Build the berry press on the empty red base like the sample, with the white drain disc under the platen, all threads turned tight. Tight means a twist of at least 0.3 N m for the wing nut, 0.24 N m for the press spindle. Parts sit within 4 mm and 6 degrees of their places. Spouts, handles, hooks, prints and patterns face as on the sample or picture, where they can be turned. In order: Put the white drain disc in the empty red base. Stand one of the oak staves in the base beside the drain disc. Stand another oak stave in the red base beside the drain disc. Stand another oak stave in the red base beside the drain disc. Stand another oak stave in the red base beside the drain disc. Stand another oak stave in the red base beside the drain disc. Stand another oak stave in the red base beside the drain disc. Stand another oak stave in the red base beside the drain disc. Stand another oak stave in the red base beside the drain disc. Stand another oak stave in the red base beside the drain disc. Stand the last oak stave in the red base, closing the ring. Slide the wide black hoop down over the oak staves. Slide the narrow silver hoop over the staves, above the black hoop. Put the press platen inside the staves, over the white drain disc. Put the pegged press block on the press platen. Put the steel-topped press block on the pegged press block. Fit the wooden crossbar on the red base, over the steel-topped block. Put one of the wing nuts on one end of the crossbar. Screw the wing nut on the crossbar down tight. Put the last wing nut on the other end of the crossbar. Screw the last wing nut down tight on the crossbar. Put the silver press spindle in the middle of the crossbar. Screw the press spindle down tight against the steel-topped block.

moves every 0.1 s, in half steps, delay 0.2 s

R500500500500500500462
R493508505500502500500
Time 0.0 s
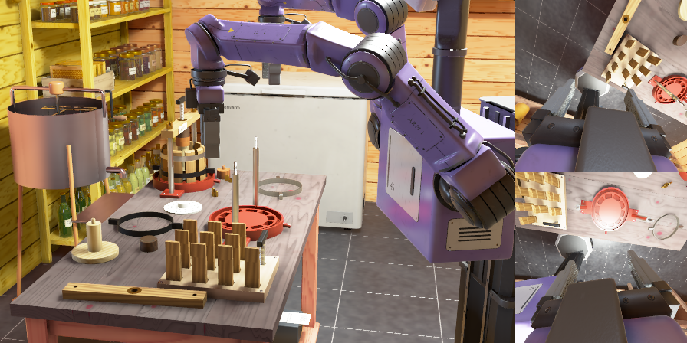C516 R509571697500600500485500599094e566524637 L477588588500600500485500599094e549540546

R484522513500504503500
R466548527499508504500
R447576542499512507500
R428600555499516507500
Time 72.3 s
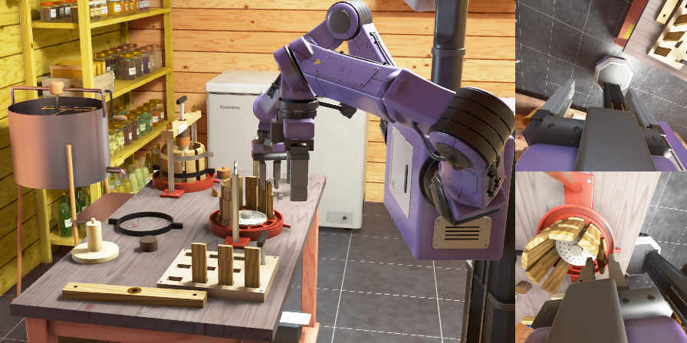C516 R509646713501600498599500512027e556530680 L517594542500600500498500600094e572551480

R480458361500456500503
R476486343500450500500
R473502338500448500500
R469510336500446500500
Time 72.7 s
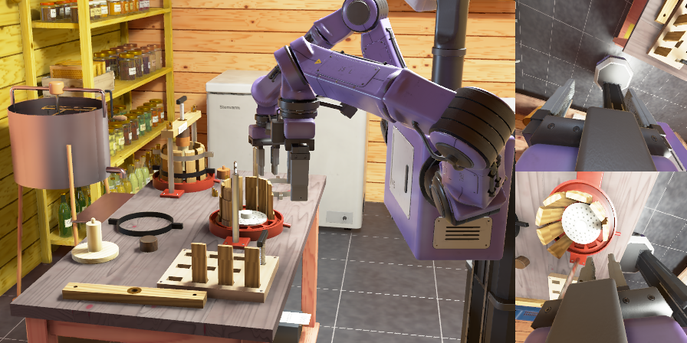C516 R506634699500600499596500528029e563525671 L518594542500600500498500600094e572551480

R464512336498446499500
R457514338498444499500
R447514341498444499500
R436514345499444502500
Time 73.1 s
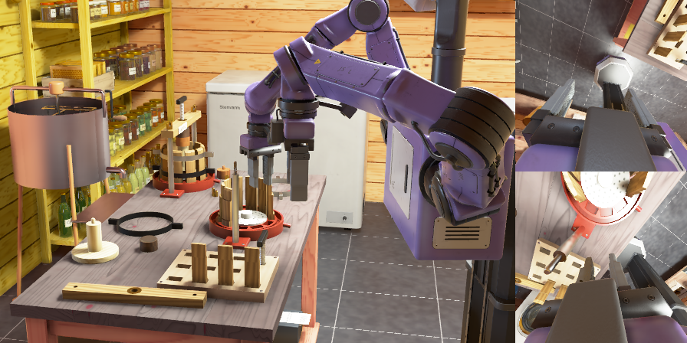C516 R501634673501600500584499554030e563524661 L518594542500600500498500600094e572551480

R427514348499446502500
R420514350499446502500
R415514353497446500500
R411514355496446502500
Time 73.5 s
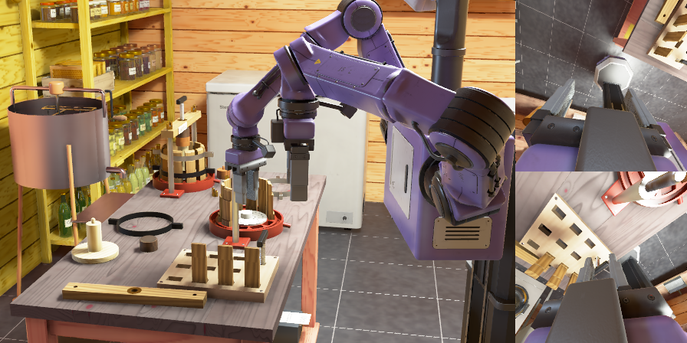C516 R492636648501600501563499577030e556528653 L518594542500600500498500600094e572551480

R410516362496448502500
R414520371498452503500
R428528395499460502500e434572471
R450536427499472502500e446562488
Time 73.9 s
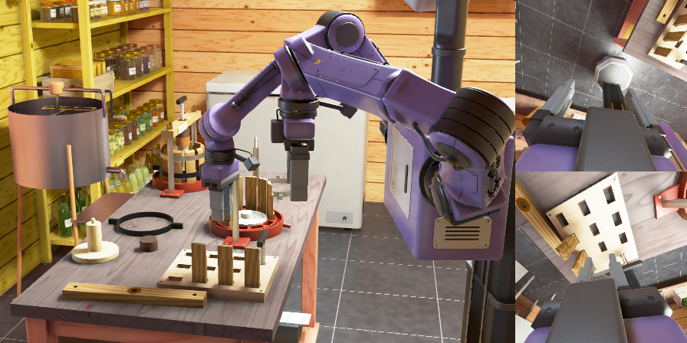C516 R478638625501600501538499593030e544536645 L517594542500600500498500600094e572551480

R471534459e461542505
hold
R494510495499498502500
R498502499
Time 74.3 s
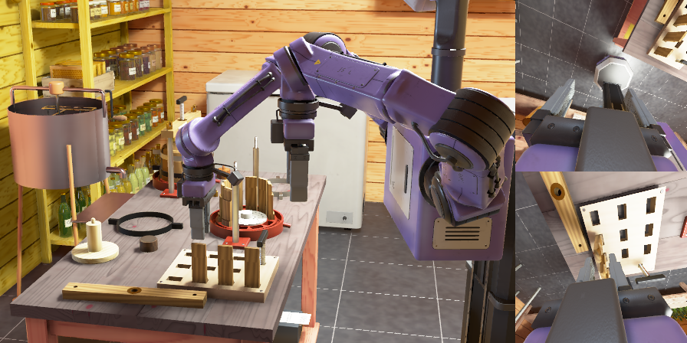C516 R469643611501600501520499598030e535547641 L517594542500600500498500600094e572551480

hold
hold
hold
hold
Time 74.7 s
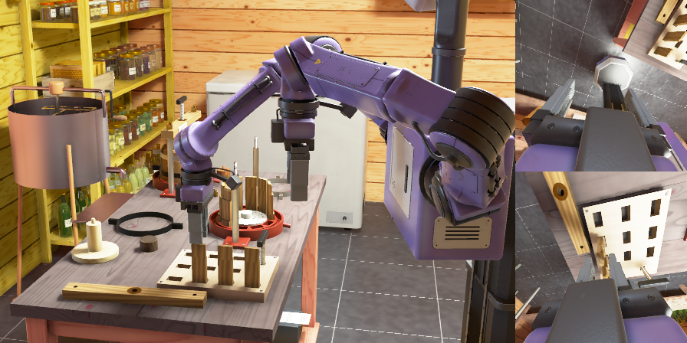C516 R468645610500600500519499598030e533548642 L518594542500600500498500600094e572551480

R500516500
R500532500
R500546500499500502500
R500546500
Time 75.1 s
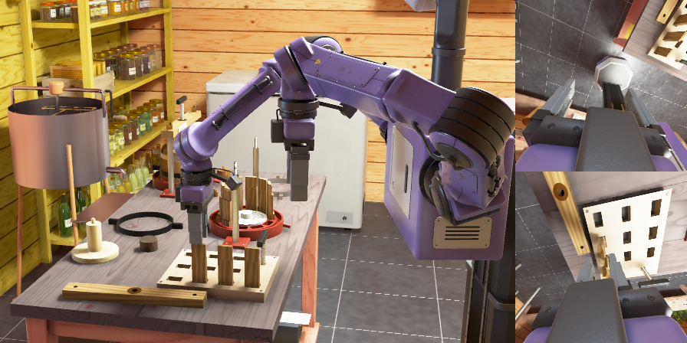C516 R468646610500600500519500598030e533549641 L518594542500600500498500600094e572551480

R500534500
R500518500500500500470
hold
hold
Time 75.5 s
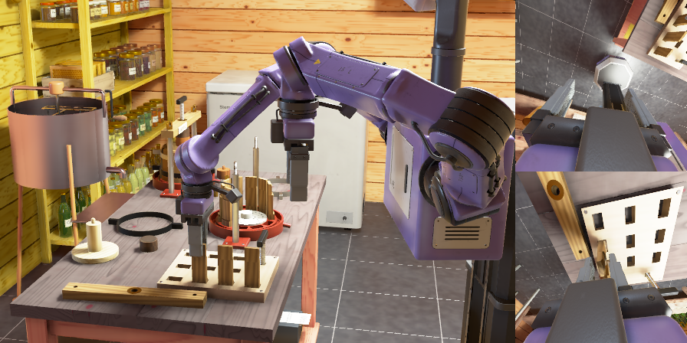C516 R468653610500600500519500598010e531551641 L517594542500600500498500600094e572551480

hold
R500498500
R500480500
R503460502498502499500
R515434520500512500500
R532422543500526500500
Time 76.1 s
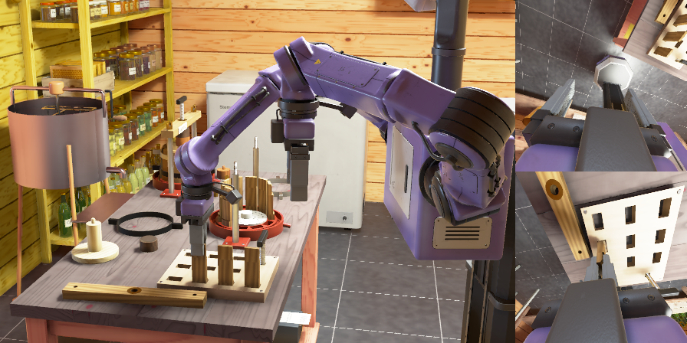C516 R468652610500600500519500598010e531551641 L517594542500600500498500600094e572551480

R558436579500550500500
R580460609501568498500
R595486628501582498500
R597498638501588498500
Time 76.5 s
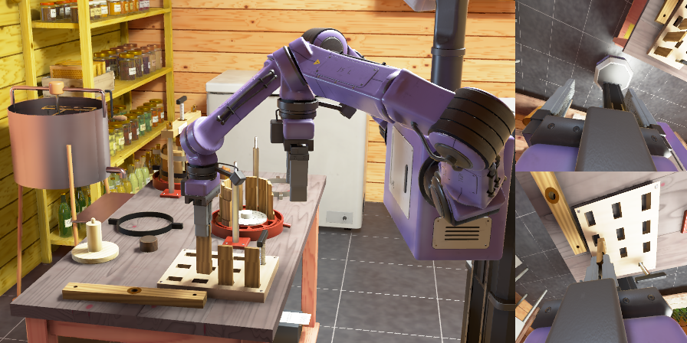C516 R472641615499600500530501595010e538542644 L517594542500600500498500600094e572551480

R594502643501590498500
R589502649501592498500
R580502653500592500500
R570500657500594500500
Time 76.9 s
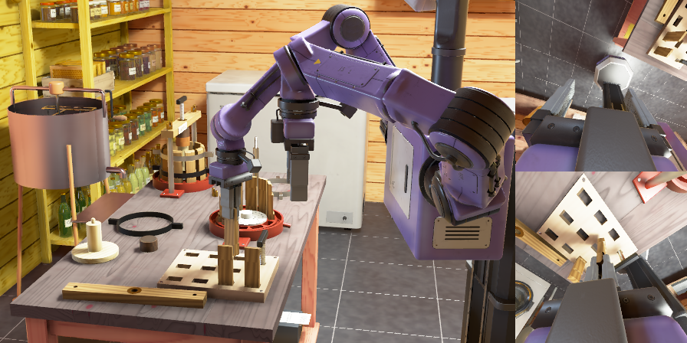C516 R488640639499600500574501567010e553529650 L518594542500600500498500600094e572551480

R559502661500592500500
R548502665501592498500
R538502668501590498500
R532502668501590498500
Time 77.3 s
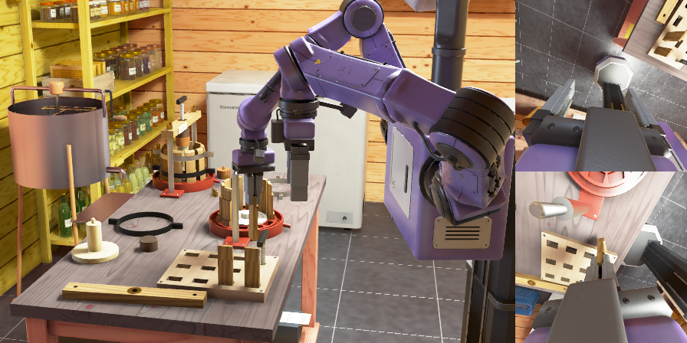C516 R499640661499600499596501527010e559526655 L518594542500600500498500600094e572551479

R527506662501586498500
R524512647501578498500
R519524612501558498500
R511530573503538500500
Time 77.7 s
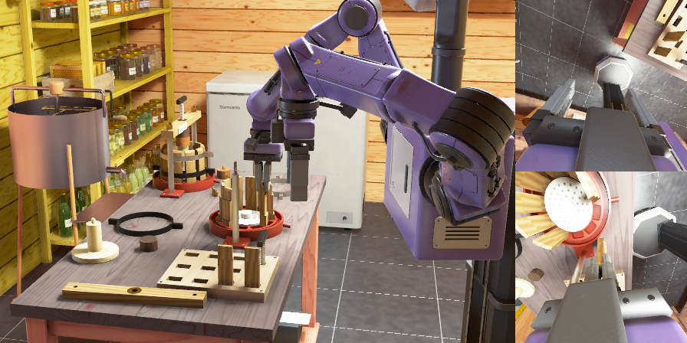C516 R504640688500600499598500478010e558526661 L518594542500600500498500600094e572551479

R506526538
hold
hold
hold
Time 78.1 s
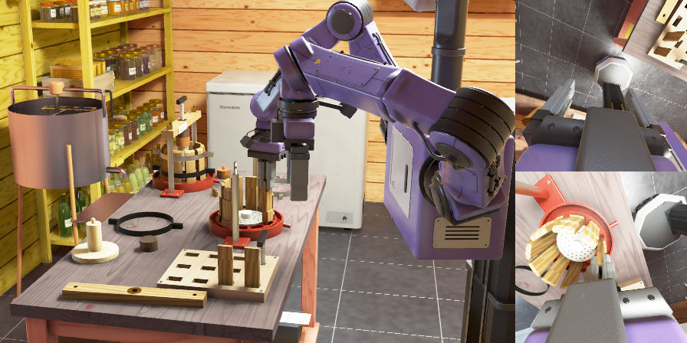C516 R507644702500600500588500453010e553529667 L517594542500600500498500600094e572551479

hold
hold
R500502500
hold
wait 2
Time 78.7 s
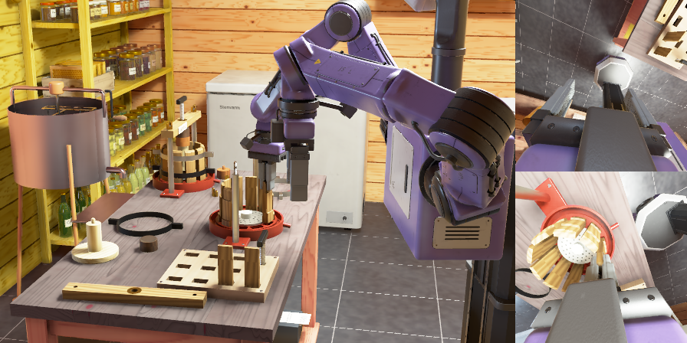C516 R507645703500600500588500452010e552529667 L517594542500600500498500600094e572551480

hold
R500504500498502499500
R500508500
R500512500
R502514501
R502514501
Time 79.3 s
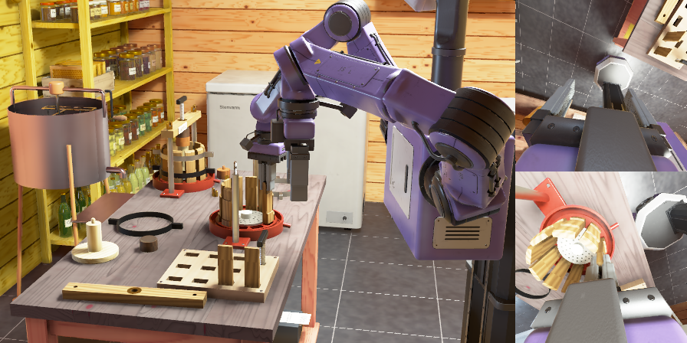C516 R507646703500600500587500452010e552530667 L518594542500600500498500600094e572551480

R501514498
R501514498
R500514500
R500510500
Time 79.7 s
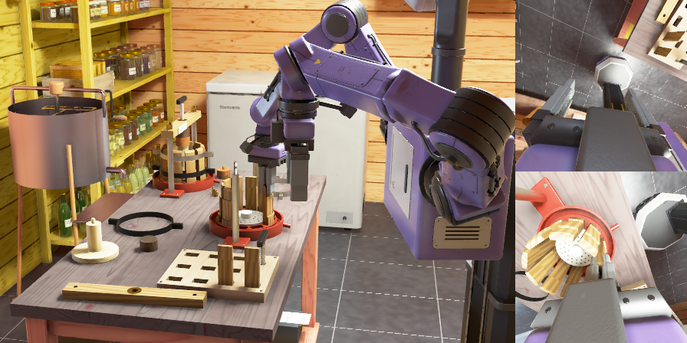C516 R507648703500600500587499451010e550531668 L518594542500600500498500600094e572551480

hold
hold
R500502500499500502517
hold
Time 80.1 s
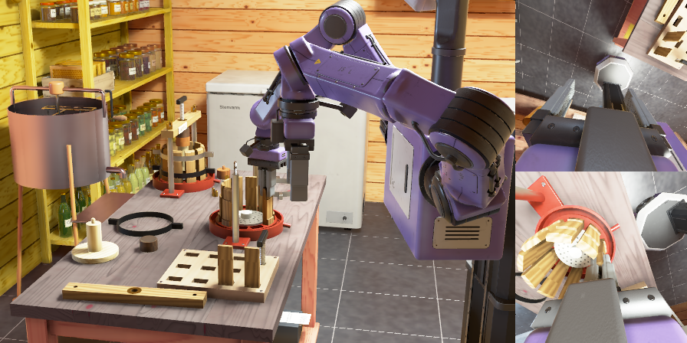C516 R507650703500600500587499451010e550531669 L518594542500600500498500600094e572551480

hold
hold
R500496500
R500482500
